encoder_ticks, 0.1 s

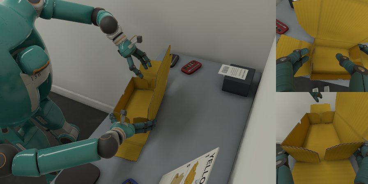R joints 48 41 -40 73 117 -54 11, 536 -74 39, 12 90 -43, 99 -14 0, 126, tips 0 -87 137, 12 91 135, -12 85 138. L joints 58 46 -41 113 41 -81 149, 552 116 141, 60 -19 -78, -12 -98 15, 72, tips 0 46 146, 12 -43 147, -12 -43 147. Torso joints 474. Base. Camera 741 -689 759, -20 72 -67, 98 20 -8
2589,2514,1596,2878,3384,1429,2175,126,0,-87,137,12,91,135,-12,85,138,2704,2566,1586,3335,2511,1121,3746,72,0,46,146,12,-43,147,-12,-43,147,474,0,0,2048

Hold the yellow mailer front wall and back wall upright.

2588,2512,1596,2876,3383,1429,2173,126,0,-83,139,12,87,138,-12,80,141,2624,2656,1662,3342,2583,1239,3691,65,0,42,146,12,-39,147,-12,-39,147,474,0,0,2048
